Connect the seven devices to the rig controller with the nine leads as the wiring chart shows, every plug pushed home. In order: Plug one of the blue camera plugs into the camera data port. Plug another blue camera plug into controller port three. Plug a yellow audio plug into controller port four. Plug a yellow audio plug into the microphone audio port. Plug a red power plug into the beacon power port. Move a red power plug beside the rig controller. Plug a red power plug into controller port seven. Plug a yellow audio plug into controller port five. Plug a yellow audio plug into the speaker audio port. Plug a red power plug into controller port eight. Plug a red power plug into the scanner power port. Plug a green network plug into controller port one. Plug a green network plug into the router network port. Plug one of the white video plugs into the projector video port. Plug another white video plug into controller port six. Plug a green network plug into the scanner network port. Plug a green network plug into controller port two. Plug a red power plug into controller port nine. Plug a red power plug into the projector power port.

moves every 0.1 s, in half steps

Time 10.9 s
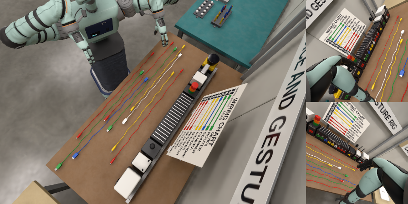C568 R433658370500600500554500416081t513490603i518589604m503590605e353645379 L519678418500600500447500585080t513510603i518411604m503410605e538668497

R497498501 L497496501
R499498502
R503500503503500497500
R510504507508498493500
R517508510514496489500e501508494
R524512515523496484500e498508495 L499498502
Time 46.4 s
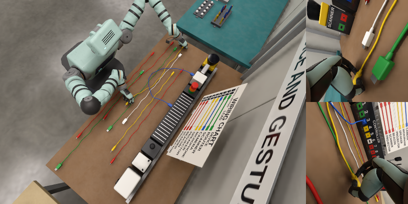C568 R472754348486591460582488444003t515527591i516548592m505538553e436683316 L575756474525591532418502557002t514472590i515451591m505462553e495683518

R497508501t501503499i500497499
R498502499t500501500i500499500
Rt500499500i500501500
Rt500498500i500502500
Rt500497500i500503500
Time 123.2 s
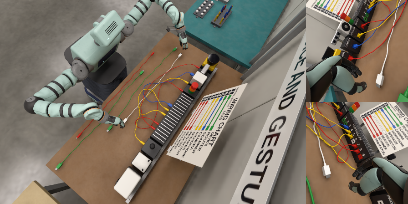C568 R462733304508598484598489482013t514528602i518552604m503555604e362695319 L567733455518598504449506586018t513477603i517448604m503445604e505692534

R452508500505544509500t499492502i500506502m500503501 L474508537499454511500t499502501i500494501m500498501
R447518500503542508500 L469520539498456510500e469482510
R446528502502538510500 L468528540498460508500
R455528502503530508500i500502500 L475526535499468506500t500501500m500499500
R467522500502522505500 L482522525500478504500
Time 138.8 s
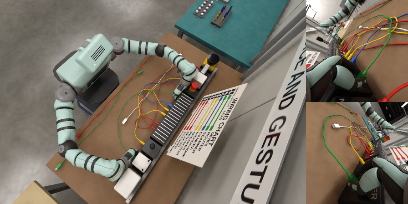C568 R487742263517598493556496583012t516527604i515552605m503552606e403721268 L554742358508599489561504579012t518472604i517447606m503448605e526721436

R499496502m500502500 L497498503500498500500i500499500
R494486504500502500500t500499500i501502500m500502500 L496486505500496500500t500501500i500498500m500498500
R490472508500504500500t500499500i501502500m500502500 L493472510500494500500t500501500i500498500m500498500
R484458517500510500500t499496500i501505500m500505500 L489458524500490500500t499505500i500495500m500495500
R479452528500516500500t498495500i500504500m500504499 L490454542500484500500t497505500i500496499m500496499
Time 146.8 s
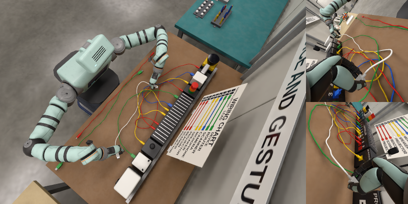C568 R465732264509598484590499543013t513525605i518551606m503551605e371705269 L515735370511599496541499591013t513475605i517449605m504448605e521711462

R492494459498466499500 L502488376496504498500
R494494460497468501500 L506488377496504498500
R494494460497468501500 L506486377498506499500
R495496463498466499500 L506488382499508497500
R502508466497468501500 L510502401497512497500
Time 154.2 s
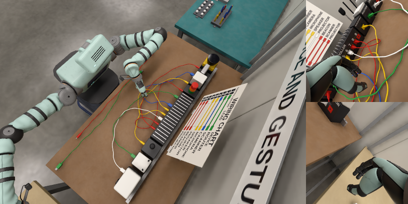C568 R389732198495599491585500447025t513521604i518558605m504558605e348693281 L496733357509599505441501581024t513479605i518442606m503442605e519688437

R482496492499510502500 L492498512500490500500
R496496500
hold
hold
B499501500
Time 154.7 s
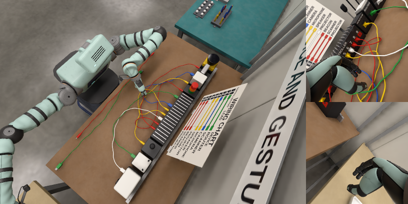C568 R385732195494599491582500442025t513521604i518558605m504558605e348693281 L495733359509599506436501577024t513479605i518442606m503442605e519686437

L499496502 B495506500
B487516500
B479527500
B472536500
B467542500
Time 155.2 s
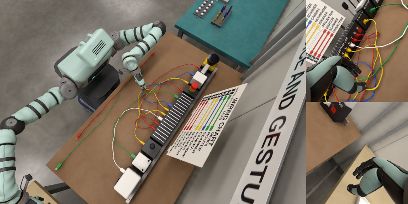C568 R384732209494599491582500442025t513521604i518558605m504558605e346693296 L494733373509599506436501577024t513479605i518442606m503442605e518686451

B464545500
B463546500
B465543501
B470538501
B477529500
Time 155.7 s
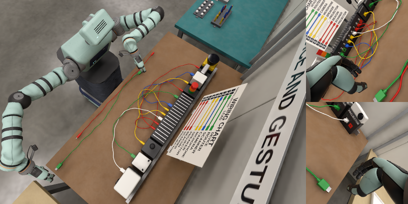C568 R382732240494599491582500442025t513521604i518558605m504558605e345693325 L491733404509599505436501577024t513479605i518442606m503442605e515686481

B485519500
hold
hold
hold
hold
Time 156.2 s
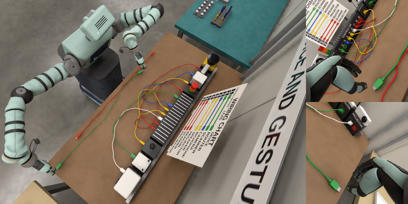C568 R382733245493599492582501442025t513521604i518558605m504558605e345694331 L491734408508599506436501577024t513479605i518442606m503442605e515686487

hold
hold
hold
hold
hold
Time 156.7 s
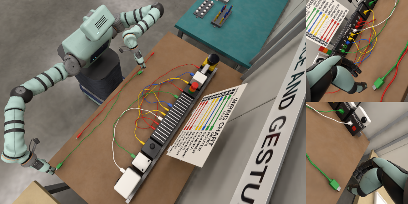C568 R382733245494599491582500442025t513521604i518558605m504558605e344693331 L491733409509599506436501577024t513479605i518442606m503442605e515686487

hold
R500514509 L497516503
R503536512 L494536499
R506556516499498497500 L489556495500498500500
R505568518 L489566495
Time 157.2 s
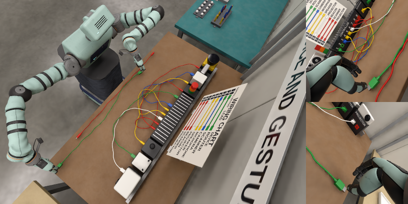C568 R383740247494599491582499443025t513521604i518558605m504558605e343692332 L490741408509599506435501576024t513479605i518442606m503442605e516689483

R502560514 L492560498
R500544509 L495546502
R499526506 L497528503
R498514504 L499514502
L499504502
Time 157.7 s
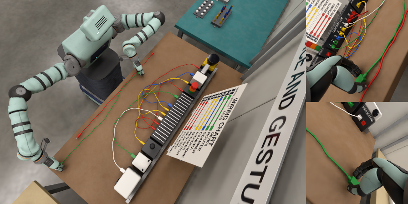C568 R383752249495599491582499443025t513521604i518558605m504558605e342693332 L489753408509599506435501576025t513479605i518442606m503442605e518696479

hold
R501496503 L501500503500498500500
L501500503
L499500502500500500500
Rt500502500i500497500m500497500 Lt500497500i500505499m500502500
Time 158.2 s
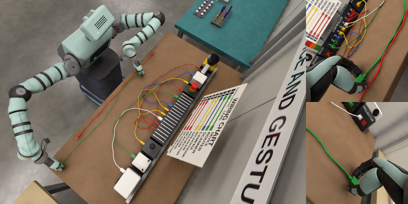C568 R383753249495599491582499443024t513521604i518558605m504558605e342693332 L489753407508599506435501576024t512479605i518442606m503442605e518696479

Rt500504500i500495500m500495500 Lt500495500i500507499m500505500
Ri500495500
Rt500504500i500495500m500495500 L501500503t500494500i500505500m500505500
Ri500495500m500495500 Lt500499500i500499500m500505500
Rt500499500i500499500m500499500 Lm500505500
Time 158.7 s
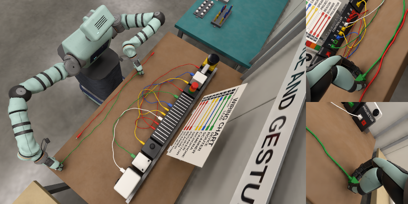C568 R383753249495599491582499443015t513524605i518552606m504552606e343693332 L489753407508599506435501576016t512476605i518447605m503448606e518696479

Rt500505499i500497499m500499499 Lt501494498i499503499m500501499
Rt501511497i499494498m500498499 Lt501489497i499507498m500502498
Rt501515496i499492497m500496498 Lt501484495i499510497m500503498
Lt501484495m500504498
Rt501514496i500490497m500494498
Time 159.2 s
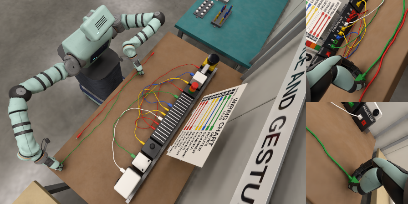C568 R383753249495599491582499443014t513526604i517551605m504552605e342693332 L489753407508599506435501576013t512474604i517449605m503448605e518696479

hold
Rm500495498
hold
hold
Le506516501
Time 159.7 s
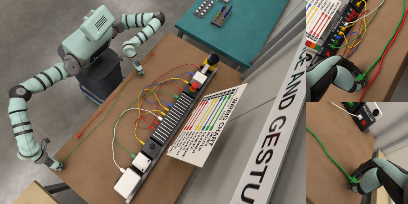C568 R383753249495599491582499443013t512525604i518551606m504551605e342693332 L489753407508599506435501576013t512474604i517449605m503448605e518696479

Le510536498
Le512548497
Le512544499
hold
hold
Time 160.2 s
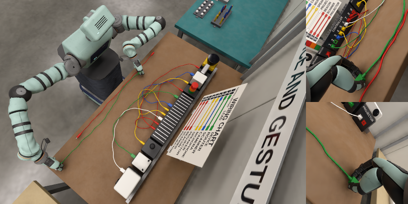C568 R383753249495599491582499443013t512525604i518551606m504551605e342693332 L489753408508599506435501576013t512474604i517449605m503448605e520704479

R501482507500496500500 L496484500500502500500
R508468512500492500500 L494470499500506500500
R521456527500488500500 L499456502500512500500
R536452547500484500500e487488514 L509452509500516500500
R561454569498482499500 L529456522498520499500
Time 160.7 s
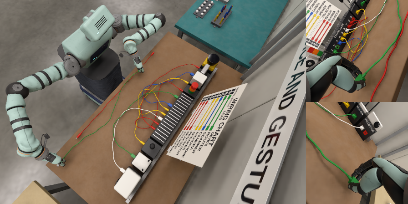C568 R390744256496599490588499452013t512525604i518551606m504552605e340690335 L490744408509599505443501582013t512474604i517448605m503448605e520701482

R579462587500480500500 L546464534498522499500
R587464595500480500500 L552466539501524498500
R588466595501480498500 L552466539501524498500
R588470595503482499500 L551468539500524500500e490520575
R589472598503482499500 L551472539500524500500
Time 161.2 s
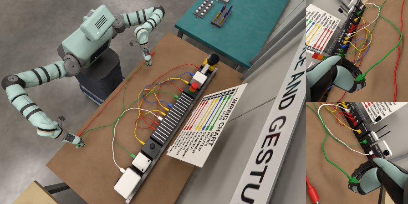C568 R414735281497599489595499468013t512525604i518551605m504551605e338684341 L504735418510599503463501593013t512474604i517448605m503448605e519705505

R591478599501482498500 L552480541501524498500
R591488599501482498500 L553488542501524498500
R591494599501480498500 L554494540500526500500
R591496599501478498500 L554498540500526500500
R591498599503474499500 L552498539501524498500
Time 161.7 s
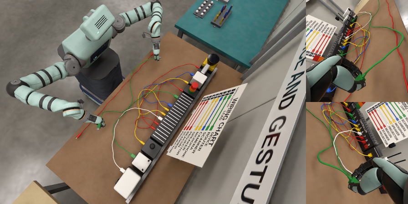C568 R439733308499599488599500487013t512525604i518551605m504552605e344686336 L520733429511599500486501599013t512474604i517448605m503448605e513707522

R592500597503472499500 L552496539501524498500t501486496i500510497
R589498594501470498500t503514496e597636412 L552498539501524498500
R590496596499468497500e618612435 L554498540501524498500
R593496600499466497500 L554498540501524498500
R590496601500462500500 L553496542501524498500
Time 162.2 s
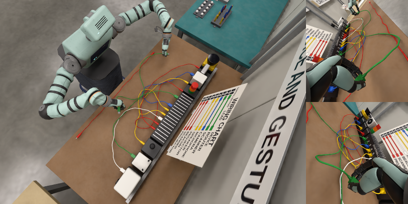C568 R462733331503599488599499513013t513525604i518551606m504551605e370713317 L533733438512599498507501600013t512474604i518449605m503448605e509707529

R589498600500460500500 L552498541501524498500
R587496595501458498500 L551498539501524498500
R579496587501458498500 L548498535501524498500
R570498578501460498500 L540496532501524498500
R561496568499462497500 L533494528501522498500
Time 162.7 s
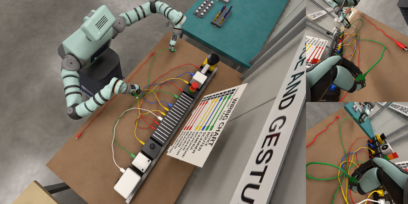C568 R487733358506599489585500553013t513525604i518551606m504551605e404720319 L548733449512599495532501595013t512474604i518449605m503448605e510710528

R555496558499464497500 L530494525501520498500
R552496555501466498500 L529494522501520498500
R551496556501468498500 L529494522503520499500
R551494556500470500500 L529496522503520499500
R548494553500472500500 L528496521501520498500
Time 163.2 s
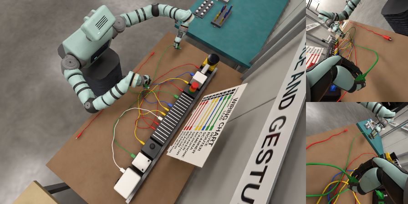C568 R502732374509599491564501577013t513525604i518551606m504551605e425721330 L557733455511599493550500587013t512474604i518449605m503448605e514713522

R538496542499478497500 L522494519501516498500
R525496531501484498500 L514494513501510498500
R510496516501492498500 L505494504501506498500
R501496503
hold
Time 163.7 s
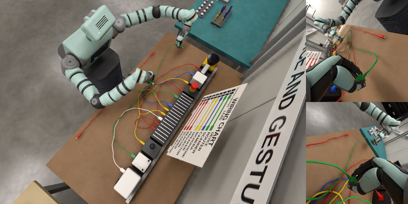C568 R508732380510599492556501583013t513525604i518551606m504551605e433721336 L561733457511599492556500583013t512474604i518449605m503448605e516713518

hold
hold
Rt501514495
R496498498
R495498496 L495496498
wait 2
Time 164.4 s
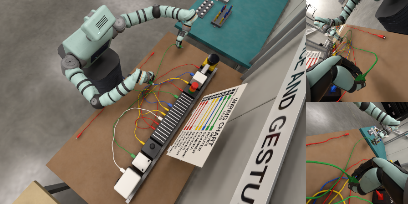C568 R508732379511599492556500583013t513525604i518551606m504551605e432721336 L560733457511599493556500583013t512474604i518449605m503448605e516713518

R497498501 L497496501
hold
B503500500
B512501499
B524501498
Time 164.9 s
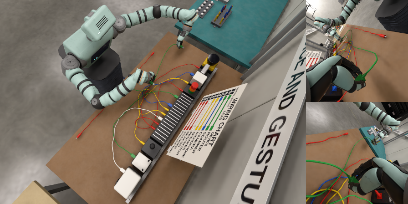C568 R510731378511599492556500583013t513525604i518551606m504551605e434721335 L563732456512599492556500583013t512474604i518449605m503448605e518713517

L504504495501500503500 B536501498
B544501498
Lt503486496i499510496 B548502497
B547502497
B543501497
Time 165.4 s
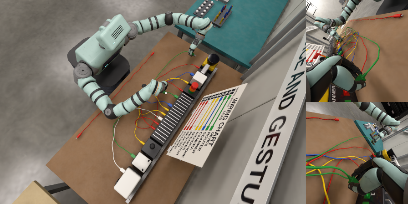C568 R529733364510599492557500582013t513525604i518551606m504551605e453721322 L583733441510599493557500582013t512474605i518449605m503448605e538713503

B535501498
B525501499
B512500499
hold
hold
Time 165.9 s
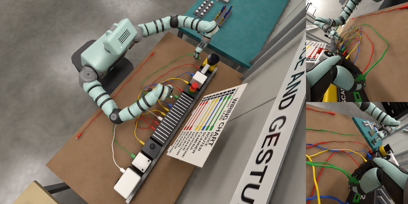C568 R537732358511599492557500582013t513525604i518551606m504551605e461721315 L591732435510599493557500582013t513475605i518449605m503448605e547713497

hold
hold
L502500496
hold
hold
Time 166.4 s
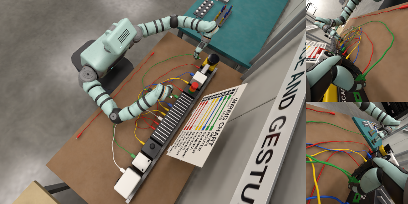C568 R537732357510599492557500582013t513525604i518551606m504551605e461721316 L591733434510599493557500582013t513475605i518449605m503448605e547713496

hold
hold
R503508497 L502508496
R510518493503500499500 L508518493499500502500
R516530490 L514528489t501486496m500503500
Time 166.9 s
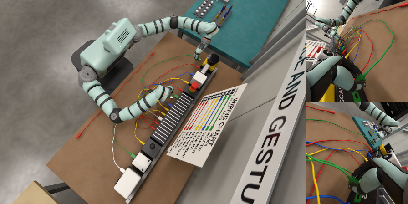C568 R538735357511599493557500582013t513525604i518551606m504551605e461723316 L592735434510599492557501582013t513475605i518449605m503448605e548714495

R519536487503500499500 L517536486501498503500
R518532489503500499500 L517532488501498503500
R512522492503500499500 L510522492
R504508495 L502508496500500500500
L498500499
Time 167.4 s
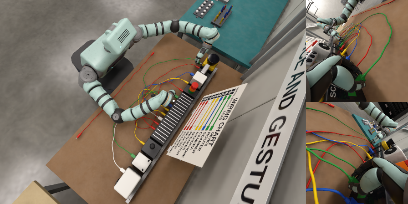C568 R543742354511599495557498582013t513525604i518551606m504551605e463728318 L596743431507599493557502582013t512475605i517449605m503448606e550718491

R496496500
hold
Lm501504498
hold
L496494500
L496494498
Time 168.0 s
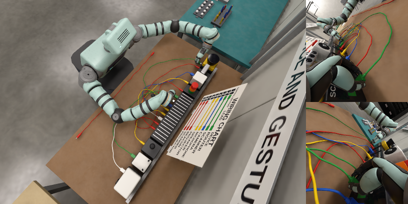C568 R543742354511599495557498582013t513525604i518551606m504551605e463728318 L596743431507599493557502582013t512475605i517449605m504448605e550718490

hold
Rt501514496i499490496
hold
hold
R498498499 L498496499496498498500
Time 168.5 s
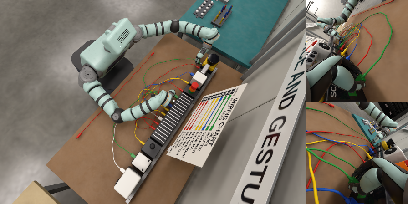C568 R543742354511599495557498582013t512525604i518550605m504551605e463728318 L596743431507599493557502582013t512475605i517449605m504448605e550718490

R501498498498502499500 L498498499495496498500
R502498496 L501498498
R503498497498502499500 L503496497499498497500
R504498495 L502498495
R504498495 L502496495498500499500
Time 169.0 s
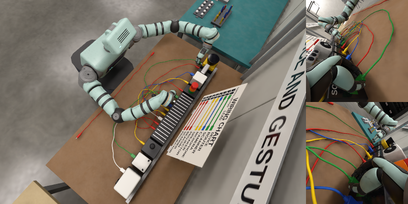C568 R544743354511599494558498581013t512525604i518550605m504551605e463727318 L598743430509599491555503584013t512475605i517449605m504448605e550719490

R502498496 L502496496
L499496497
R501498498
hold
R499498497
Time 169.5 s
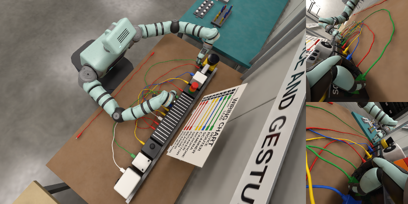C568 R545743353511599494558498581013t513525604i518550605m504551605e464727319 L598743430509599490555504584013t513475605i518449605m504448605e550719489

hold
Rt502519494i499489496 L501498498t501482494i499513495m500505498
R502498495t504531486i498481491m500491496 L503498497t503470487i499520491m500509496
R504498491t506539478i498475486m501488494 L508496497t505461479i499526486m500512494
R505498489i497474486m501487494 L511498496m500513494
R506498487i495474485m500486494 L511498496t505462478i498527485
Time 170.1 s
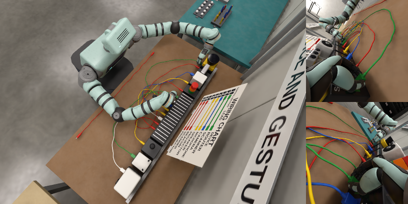C568 R546743352511599494558498581012t514526604i520550605m505551605e464727319 L600743429509599490555504584011t513473604i518449605m504448605e551719487

R508498488t505538478m499486494 L511498496
R509500484 L513500495t504463479m500514493
R512500483 L517500492
R513502482 L516502490t505462477i497526487
Ri498473486m501485492 L512502492
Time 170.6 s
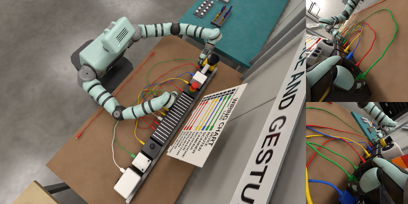C568 R547742351511599494558498582012t515527604i518551605m503552606e466726320 L601742429509599489555504583011t514472604i519448605m502447606e552718483

hold
hold
hold
R501500494t502529486i498478490m499488495 L502500496t502471485i497522490m502512495
R496500498t500510497i499492498m499496499 L495500496t500489497i499508498m501504499
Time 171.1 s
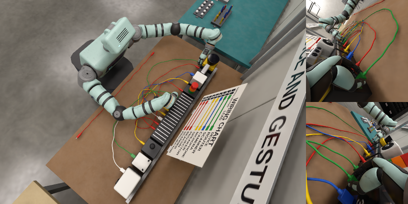C568 R548742351511599494558498581012t516527604i518552606m505552606e466726320 L602743428509599489555504583012t516472604i521448606m503447606e552718483

Rt500499500i500501500m500501500 L495500496t500501500i499499500m500499500
R497498497t500499500i501501500 L495496498i498498500m499498500
R494486499t500499500i500502500m501502500 L494486499500498500500t499500499i499497500m499497500
R488472501498504499500i500500499m500501500 L489472504501494498500t499498499i500499500m499499500
R477458498498508499500t500498499i500502499m500502499 L484456510502488496500t500501499i500497500m499496500
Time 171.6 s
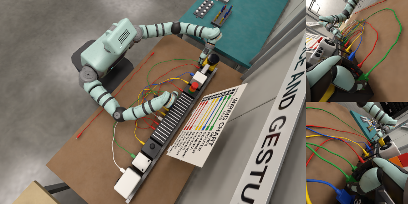C568 R547739351511599493560499580017t516525604i519554605m505555606e465725319 L601739428510599491552503585017t515474604i519445606m502445606e551717486

R459454488498512499500 L477452516502480496500
R436466466496516498500t498498500m499501500 L472466522502460492500t499502501i499499500m501500500
R417484442496518498500i499500500 L471482524501440487500t498502501
R405494428497514501500t498500501m499499500 L470492526502426486500m502502500
R410498428499508502500t498500501m499499500 L472494522502424486500t498500500
